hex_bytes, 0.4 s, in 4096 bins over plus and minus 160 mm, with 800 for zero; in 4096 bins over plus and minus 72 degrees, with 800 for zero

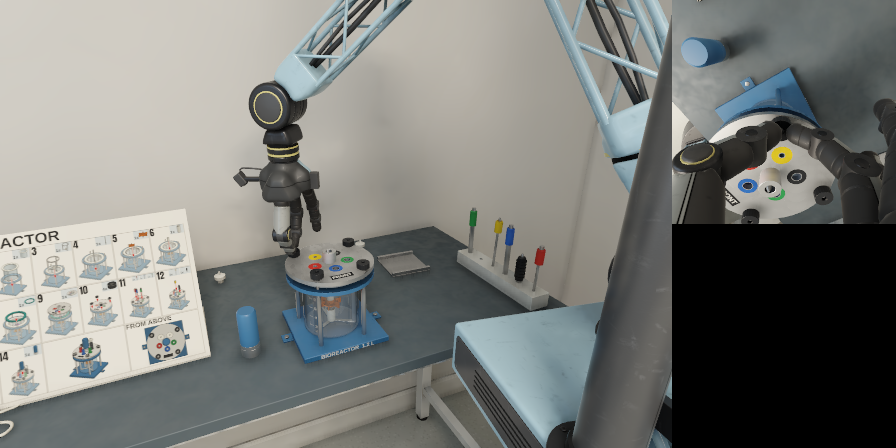R -103 341 771, 0 100 6, 18 -6 98, 4, tips 0 -14 172, 30 95 177, 0 13 175, -30 95 176. Base. Camera 535, -1 37 93, 100 4 0

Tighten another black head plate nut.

8038047FE805807803C8C8005F78DB800920748800AED98B80095E71E800800800
